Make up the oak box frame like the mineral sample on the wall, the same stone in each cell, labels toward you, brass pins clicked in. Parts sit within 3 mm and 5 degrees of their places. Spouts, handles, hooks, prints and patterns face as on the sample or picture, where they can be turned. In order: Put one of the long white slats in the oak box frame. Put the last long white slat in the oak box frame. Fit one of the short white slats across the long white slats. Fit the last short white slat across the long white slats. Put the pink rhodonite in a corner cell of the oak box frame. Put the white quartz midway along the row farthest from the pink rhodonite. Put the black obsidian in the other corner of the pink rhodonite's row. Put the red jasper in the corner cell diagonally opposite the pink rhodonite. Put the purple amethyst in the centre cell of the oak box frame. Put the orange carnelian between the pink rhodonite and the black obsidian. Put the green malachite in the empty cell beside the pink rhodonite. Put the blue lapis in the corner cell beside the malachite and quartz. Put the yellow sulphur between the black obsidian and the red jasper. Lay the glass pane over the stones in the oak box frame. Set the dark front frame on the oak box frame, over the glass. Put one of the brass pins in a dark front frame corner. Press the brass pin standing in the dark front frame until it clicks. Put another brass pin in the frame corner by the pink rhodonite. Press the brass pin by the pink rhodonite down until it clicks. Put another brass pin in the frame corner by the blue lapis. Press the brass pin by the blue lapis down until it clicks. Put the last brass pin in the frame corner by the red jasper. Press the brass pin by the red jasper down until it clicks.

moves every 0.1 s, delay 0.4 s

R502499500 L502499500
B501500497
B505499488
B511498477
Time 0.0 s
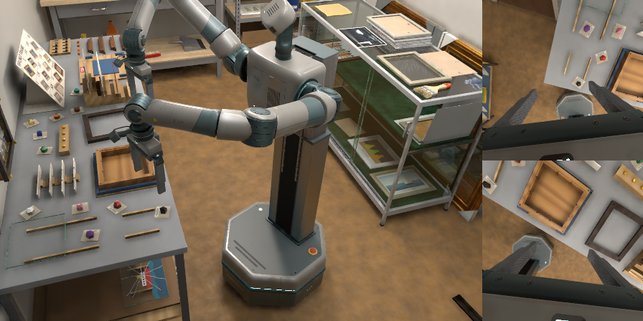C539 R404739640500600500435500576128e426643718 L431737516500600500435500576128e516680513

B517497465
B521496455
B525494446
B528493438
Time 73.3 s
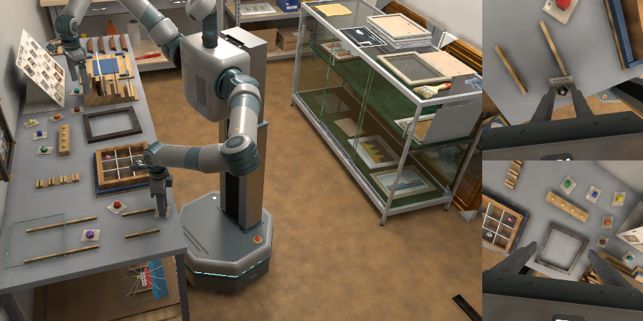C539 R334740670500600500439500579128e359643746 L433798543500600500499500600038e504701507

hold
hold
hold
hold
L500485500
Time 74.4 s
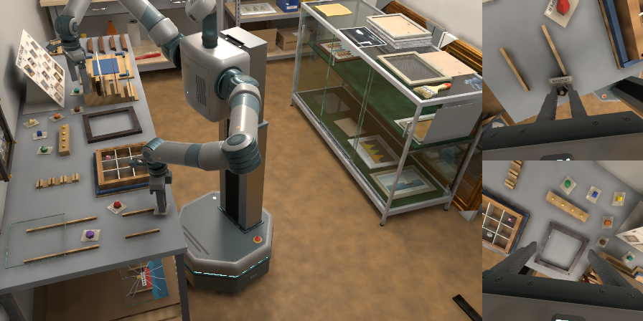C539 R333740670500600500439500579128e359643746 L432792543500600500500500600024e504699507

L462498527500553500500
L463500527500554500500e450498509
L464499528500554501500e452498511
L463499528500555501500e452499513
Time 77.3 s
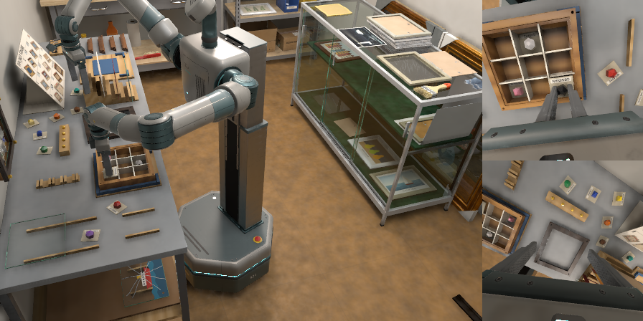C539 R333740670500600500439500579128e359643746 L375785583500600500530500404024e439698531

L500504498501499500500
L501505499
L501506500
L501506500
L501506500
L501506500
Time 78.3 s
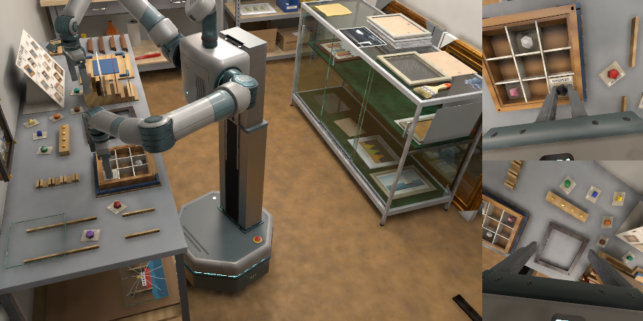C539 R333740670500600500439500579128e359643746 L375789583500600500530500405024e439700531

L501506500
L501506500
L501506500
L502506500
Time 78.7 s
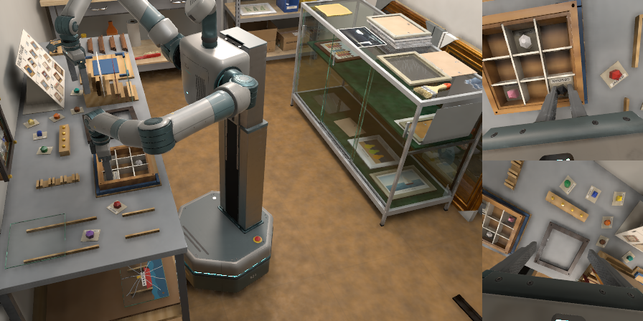C539 R333740670500600500439500579128e359643746 L375791583500600501530500405024e439702531

L502506500
L502505500
hold
hold
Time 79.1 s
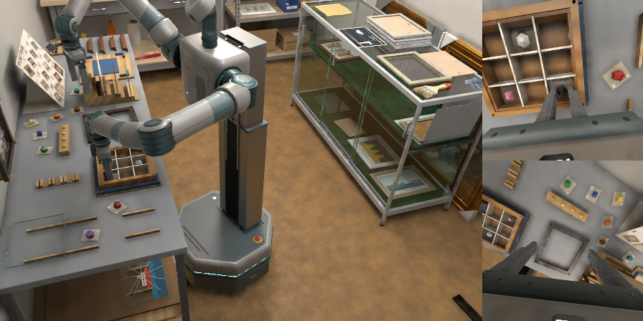C539 R333740670500600500439500579128e359643746 L375794583500600501530500405024e439704531

L501499500
hold
hold
hold
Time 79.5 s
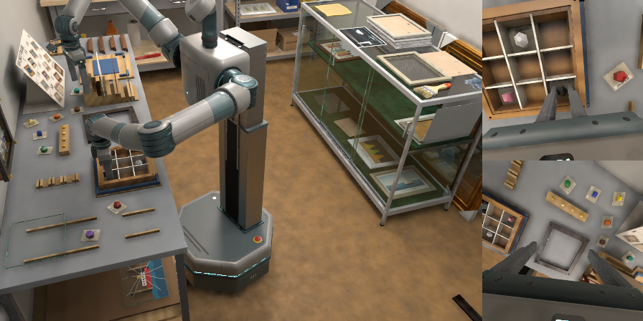C539 R333740670500600500439500579128e359643746 L375796583500600500530500405024e439705531

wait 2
L502499499500500500510
L502499499500500500507
hold
L501499500
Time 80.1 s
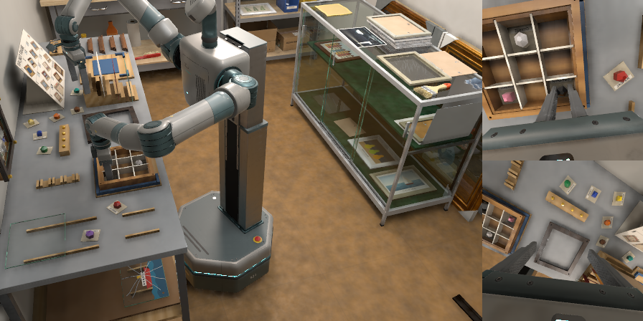C539 R333740670500600500439500579128e359643746 L375796583500600500530500405024e438705531

L501494500
L501484500
L502472498500499501500
L504463495500497501500
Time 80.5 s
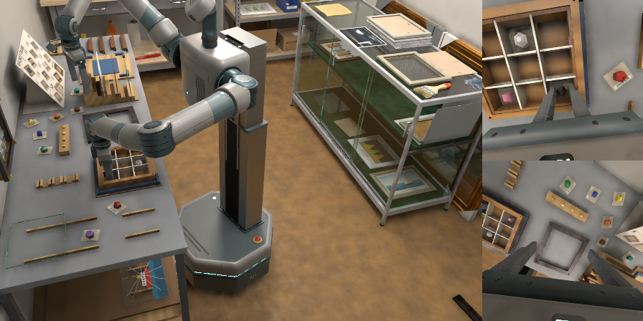C539 R333740670500600500439500579128e359643746 L375795583500600500530500405031e439705531

L508465485500492500506
L514478469500484500500e523486485
L519492454500477500500e533494478
L522499447500474500500e537500476
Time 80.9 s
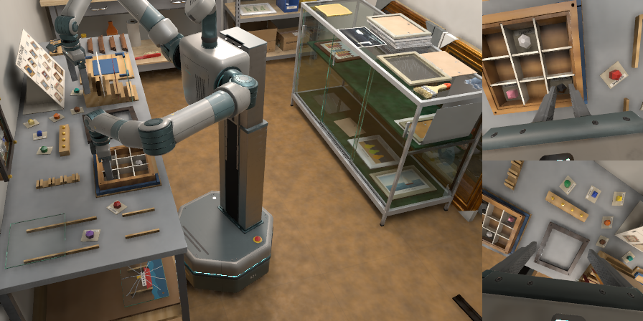C539 R333740670501600500439500579128e359643746 L375789582500600500531500405031e439702530

L523501446500473499500e537500478
L522501447500473499500
L519502454500476500500
L515505465500483500500
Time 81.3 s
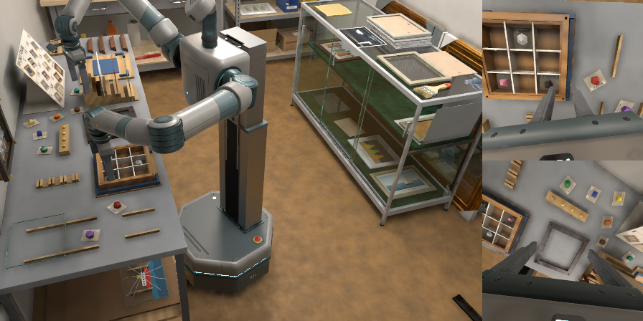C539 R333740670501600500439500579128e359643746 L380782571499600500550500413037e447697525

L510506479499489500500
L506504490
hold
hold
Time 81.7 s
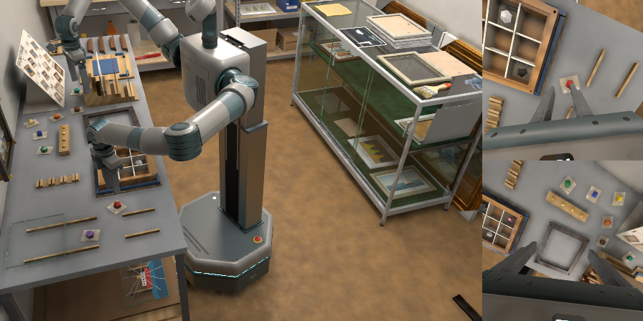C539 R333740670500600500439500579128e359643747 L387783553500600501574501433037e461697517

L501499500
hold
hold
hold
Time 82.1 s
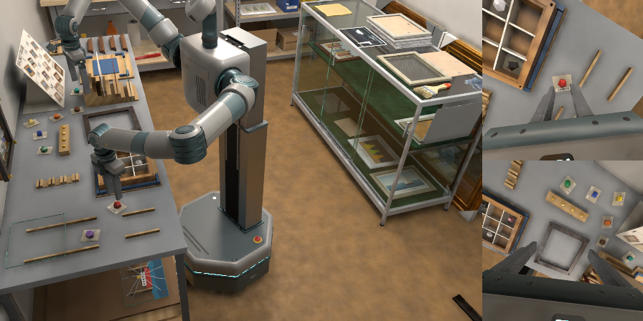C539 R333740670500600500439500579128e359643746 L388785549500600500579500438037e465698516

L500499501
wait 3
L502509501
L502519501
L502528501
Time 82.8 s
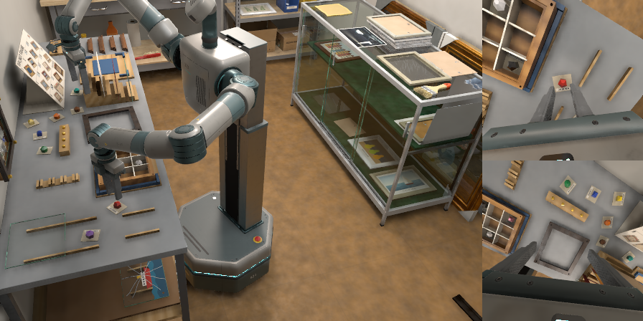C539 R333740670500600500439500579128e359643746 L388785549500600500578500438037e464698516

L501528500e495514501
L501526500
L502520500
L502512501
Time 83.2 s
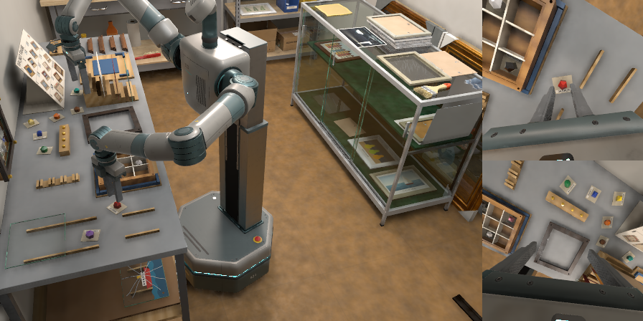C539 R333740670500600500439500579128e359643746 L388789549500600500578500438037e464700516

hold
L501501500
hold
L501499500500500500462
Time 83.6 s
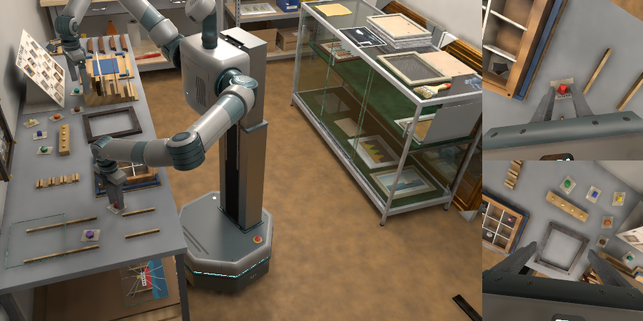C539 R333740670500600500439500579128e359643747 L388798549500600500578500438037e463705516

hold
hold
hold
hold
hold
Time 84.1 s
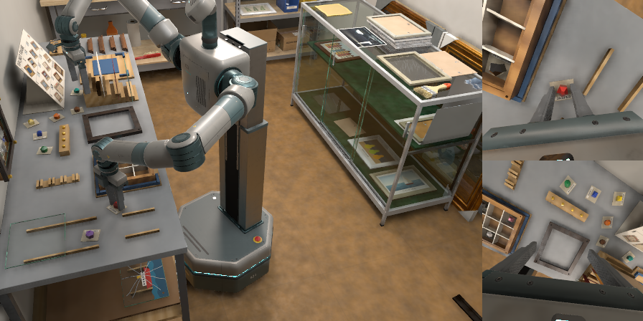C539 R333740670500600500439500579128e359643747 L388799549500600500578500438037e463706516

L501485500
L501469501500499500500
L502452504500494500500
L504448509501486500500e505470501
L508460517500471500500
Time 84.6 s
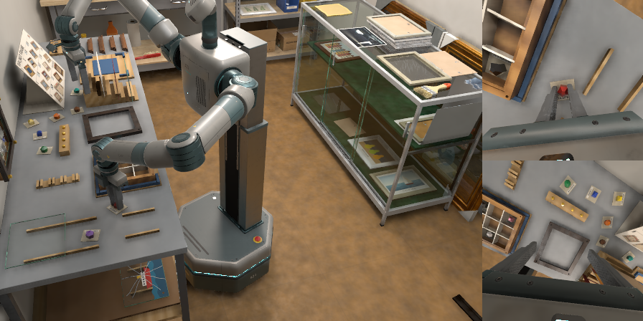C539 R333740670500600500439500579128e359643747 L388799549500600500578500438024e463706516

L510479525500458500500
L512494530500449499500
L512499531501446500500e492493505
L513499532501445500500e492492505
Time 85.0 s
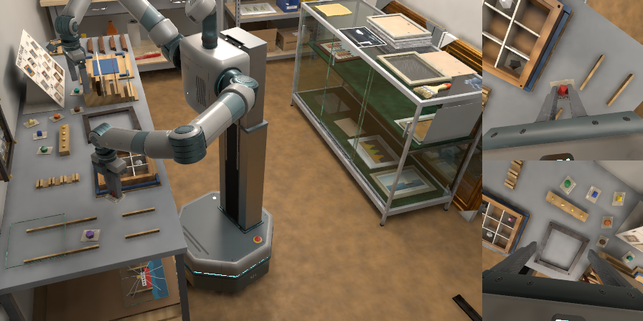C539 R333739670500600500439500579128e359643747 L389783551500600500585500447024e464698516

L513499532501445500500e489492507
L513499532501445500500e489493507
L513500532500445499500
L513499532500445499500
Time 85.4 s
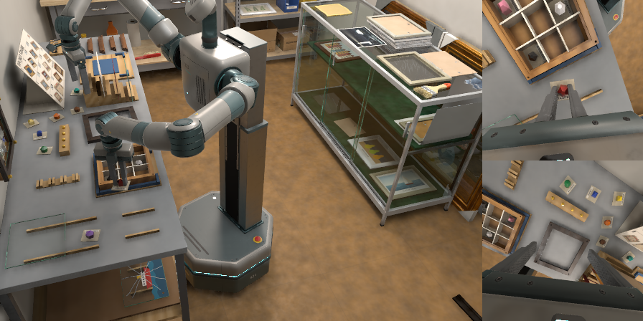C539 R333740670501600500439500579128e359643746 L393780561500600500600500505024e463693517

L513499532501445500500
L513499532501445500500e486494509
L513499532501445500500e485493510
L512499531500446500500e483491512
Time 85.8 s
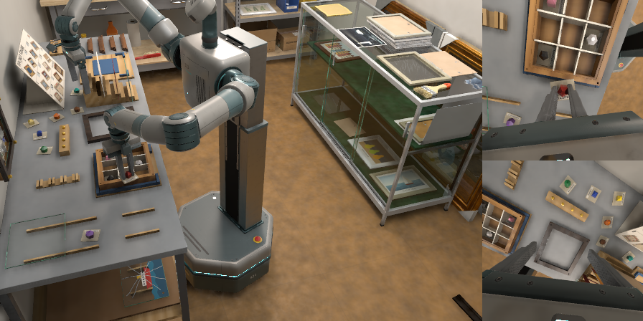C539 R333740670500600500439500579128e359643746 L397780573500600500574500567024e460690519

L512502530500449500500e483494512
L509510522500461500500
L506517513501475500500
L504515506
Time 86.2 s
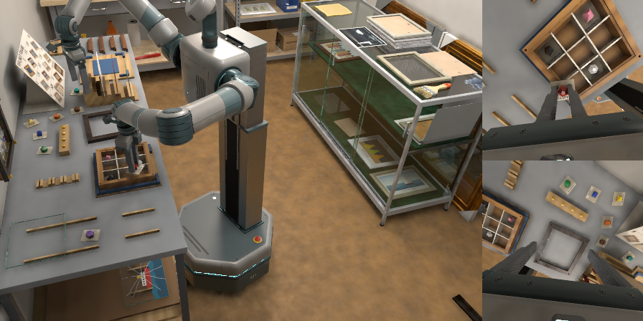C539 R333740670500600500439500579128e359643746 L401780584500600500516500599024e455687523

L502508502501496500500
hold
hold
L502499500
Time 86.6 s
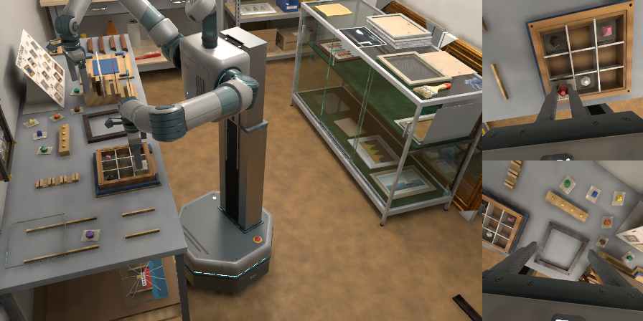C539 R333740671501600500439500579128e359643746 L403784592500600500472500596024e449687526

hold
hold
hold
L502499499
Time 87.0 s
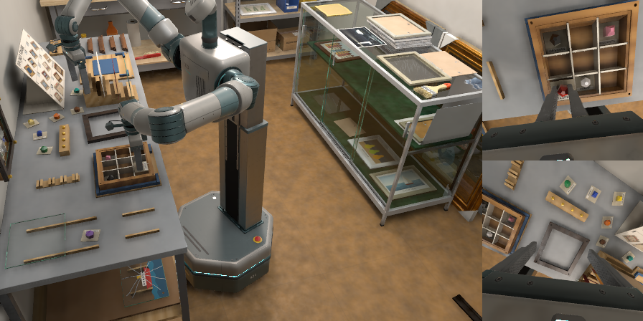C539 R333740670500600500439500579128e359643746 L403785592500600500471500596024e449689526

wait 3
L501500500
L501503499
L502505499
L502506499
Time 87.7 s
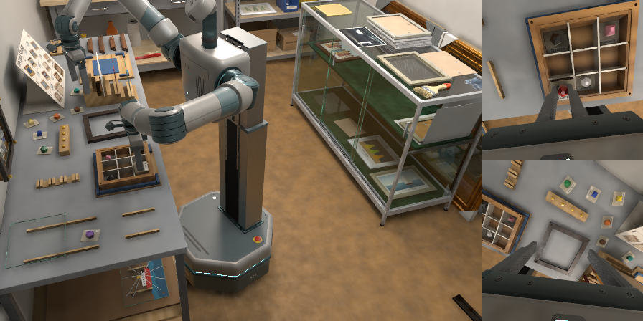C539 R333740670500600500439500579128e359643746 L404785592500600500471500596024e449689526

L502506500
L501506500
L501506500
L501506500
L502506500
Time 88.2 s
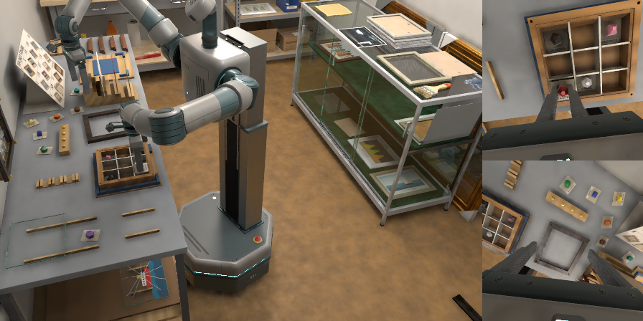C539 R333740670500600500439500579128e359643746 L404787591500600500471500596024e449690526

L502506500
L501506500
L501506500
L501506500
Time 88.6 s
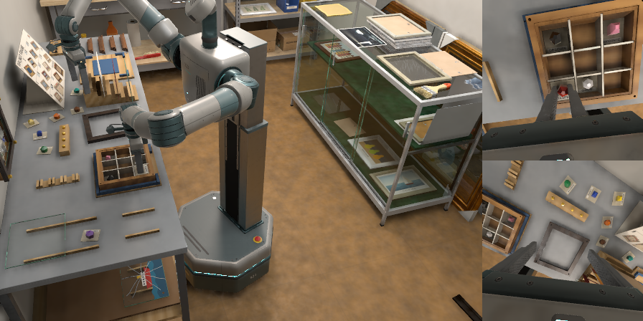C539 R333740670500600500439500579128e359643746 L404789591500600500471500596024e448692526

L502506500
L502506500
L501506500
L501506500
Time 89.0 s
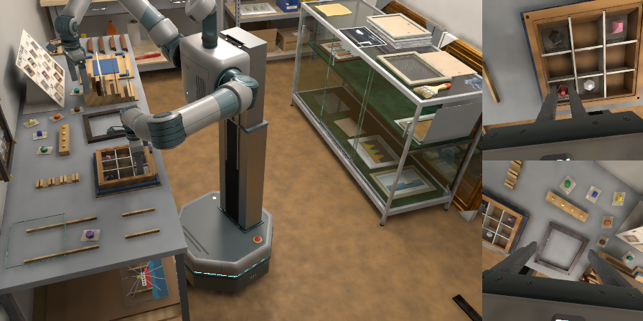C539 R333740670500600500439500579128e359643746 L404792591500600500471500596024e448693526

L501505500
hold
hold
hold
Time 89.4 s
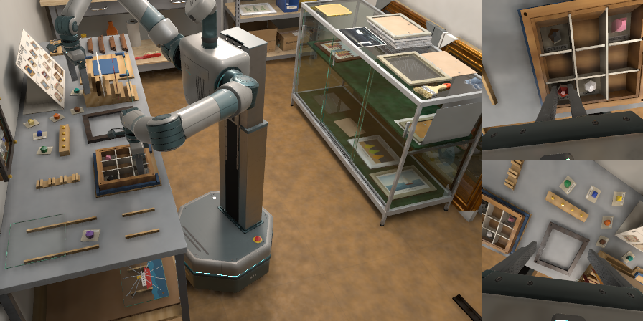C539 R333740670500600500439500579128e359643746 L404794591500600500471500596024e447695526

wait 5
L501499500500500500510
L501499500500500500507
hold
hold
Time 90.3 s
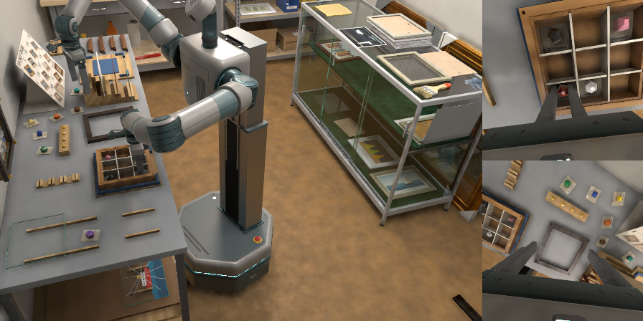C539 R333740670500600500439500579128e359643746 L404796591500600500471500596024e447696526

L502497500
L502488500
L501476499
L499465494500497500500
L496462486500493500506
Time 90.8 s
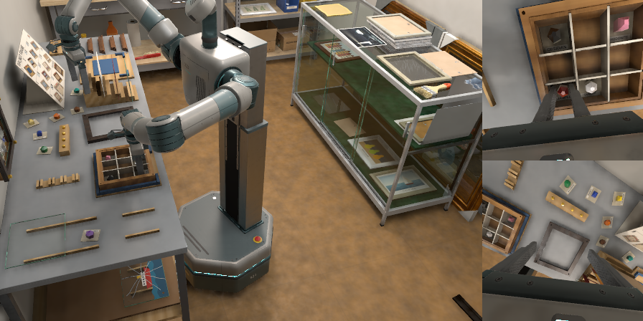C539 R333740670500600500439500579128e359643746 L404796592500600500471500596031e447696526

L490473469500485500500
L484487455500478500500
L479497444500474500500e523500487
L478500441500472500500
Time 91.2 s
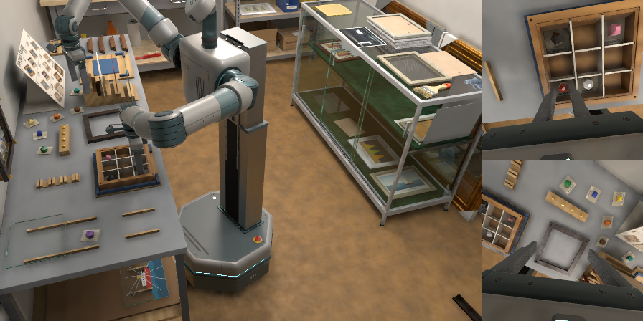C539 R333740670501600500439500579128e359643746 L403787590500600500469500595032e449692525

L478500441500472501500
L479500442499472500500
L479500442499472500500
L478500442499472500500
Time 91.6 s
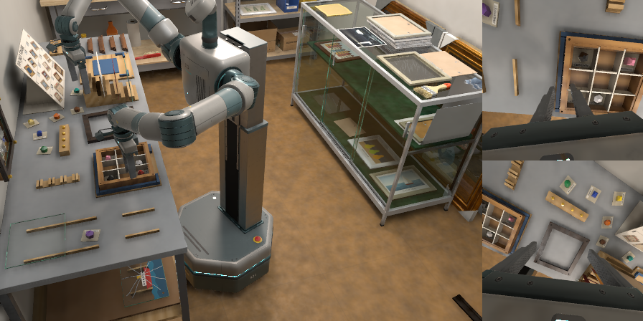C539 R333740670500600500439500579128e359643746 L397782575500600501445500584037e457689521

L478500441499472501500e501506498
L478500441499472501500e497506500
L478500441499472501500e493506502
L478500442499472501500e488508504
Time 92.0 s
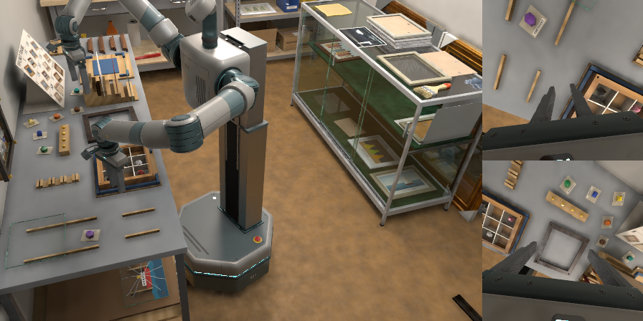C539 R333740670500600500439500579128e359643747 L389783554501600501420500560037e462690518

L478500443499472501500
L479500446499473501500
L484502457499479500500
L489504470499486500500
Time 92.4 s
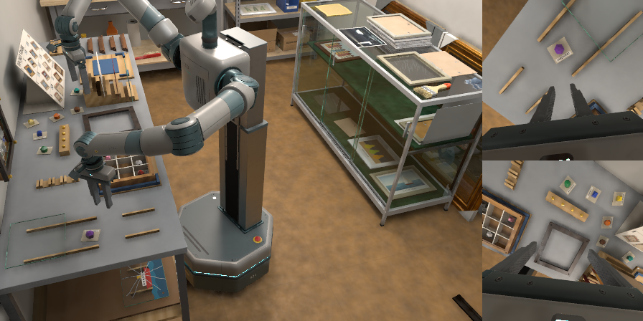C539 R333740670500600500439500579128e359643746 L381783533500600501404500529037e462693518

L494504485499493501500
L498502494499497501500
hold
hold
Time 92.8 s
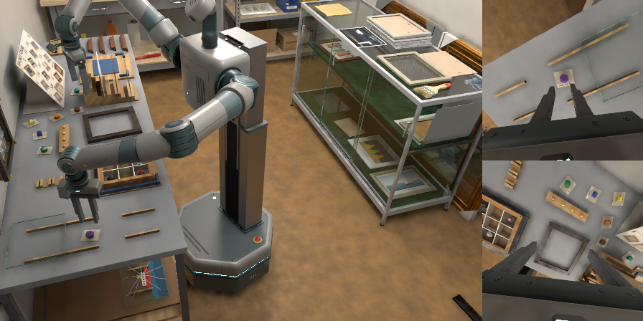C539 R333740670500600500439500579128e359643747 L374784515501600501400501498037e457696519

hold
hold
hold
L501499501
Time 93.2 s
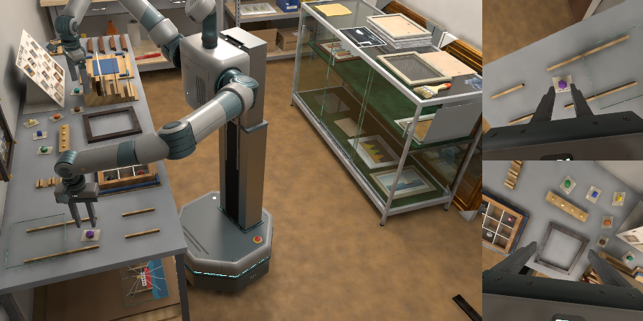C539 R333740670500600500439500579128e359643747 L372785512500600500400500494037e456698520

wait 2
L501508501
L501518502
L501527502
L501528501e493517502
L501526501e492513503
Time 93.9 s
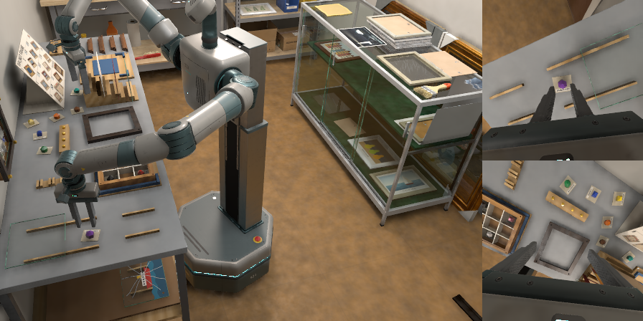C539 R333740670500600500439500579128e359643747 L372785512500600500400500494037e456698520

L502521501
L501512501
hold
L501500500
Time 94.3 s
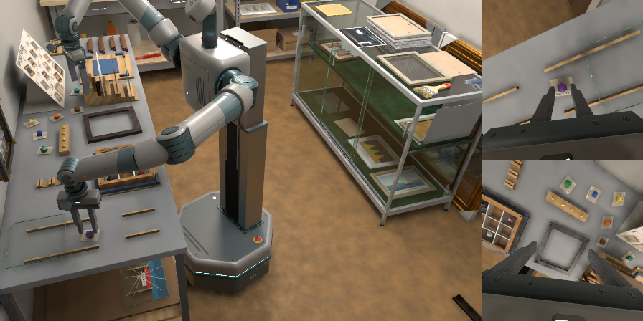C539 R333740670500600500439500579128e359643747 L372794513500600500400500494037e455702520

hold
L502499500500500500462
hold
hold
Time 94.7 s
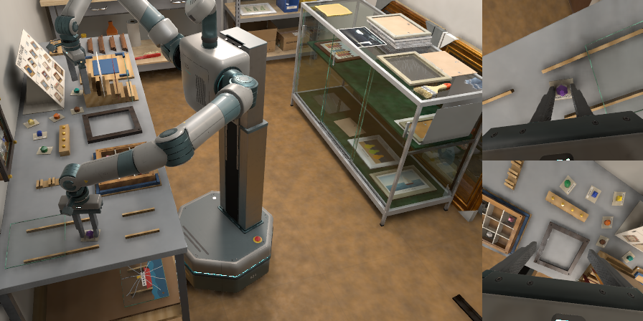C539 R333740670500600500439500579128e359643747 L372798513500600500400500494037e454705520

hold
hold
L501499500
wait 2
L501486500
L501472501
